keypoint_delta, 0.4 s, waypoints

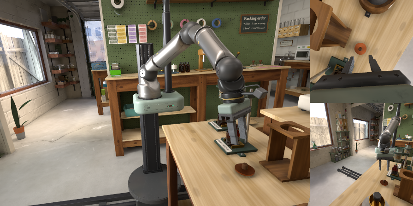R 260 277 511, 14 98 -16, -80 2 -60, 44. Base. Camera 394, -1 27 96, 100 5 0

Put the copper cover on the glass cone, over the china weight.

R514592484503499509520497490
